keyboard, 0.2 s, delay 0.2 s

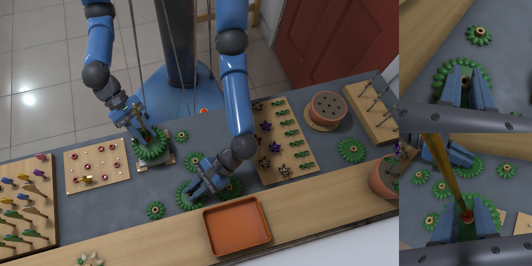R -170 773 363, 57 60 -56, -70 0 -71, 28. L -42 859 213, -67 60 -43, -54 0 84, 18. Base. Camera 883, -2 90 44, 100 2 0

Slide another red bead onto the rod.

R> a17 r4 w14 q1 L> a1 r22 w2 x18
